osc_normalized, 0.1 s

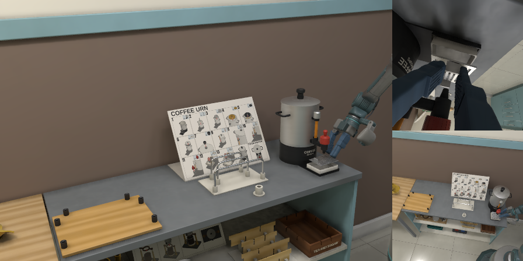R 426 142 891, -4 62 -78, -100 -5 1, 21. Base. Camera -747 1251 1550, 87 -37 -33, -40 -91 -4

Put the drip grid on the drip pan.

[0.007, 0.002, -0.017, 0.012, 0.008, 0.016, 1.00, 0.000, 0.000, 0.000]
